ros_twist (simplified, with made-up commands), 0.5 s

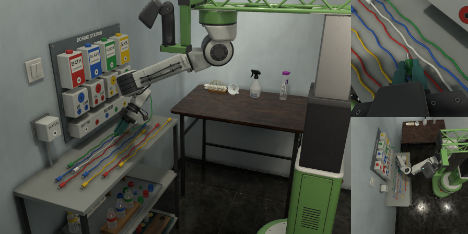R 841 -42 71, 36 57 -74, 85 -53 0, 14. Base. Camera -59 1290 842, 37 -84 -40, -92 -40 -2

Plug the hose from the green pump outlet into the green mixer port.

twist: {linear: {x: 0.051, y: -0.105, z: 0.018}, angular: {x: 0.01, y: 0.00, z: -0.75}}
gripper: {position: 0.000}
cmd_vel: {linear: {x: 0.000, y: 0.000}, angular: {z: 0.000}}
